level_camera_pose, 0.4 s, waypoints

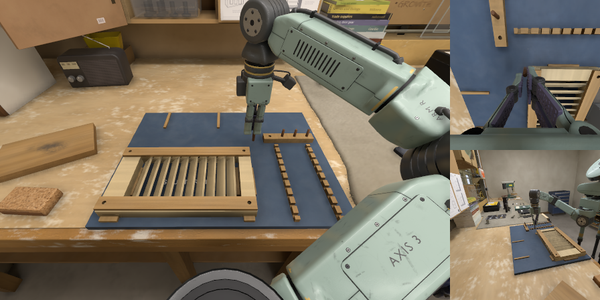R 75 317 420, 1 100 1, 0 1 -100, 7. Base. Head 0 44. Camera 433, 0 69 72, 100 0 0
R519579355501600501500501400007 B500500500 E500500

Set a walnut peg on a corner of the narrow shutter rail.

R512581348500600500500500400000
